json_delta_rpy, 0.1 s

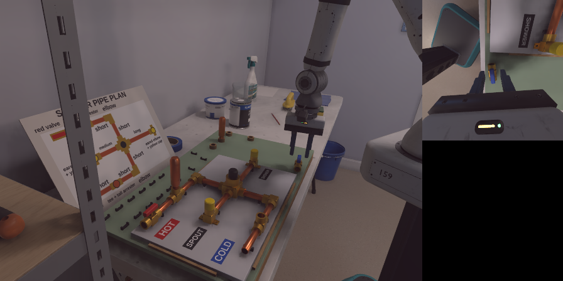R 151 -313 109, 1 0 -100, 62 -78 0, 34. Base. Camera 832 246 509, -49 -77 -40, -85 52 3

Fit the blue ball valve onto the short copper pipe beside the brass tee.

{"arm": {"position": {"x": -2.9, "y": -1.6, "z": -1.9}, "rotation": {"roll": -0.1, "pitch": 0.1, "yaw": 0.4}}}
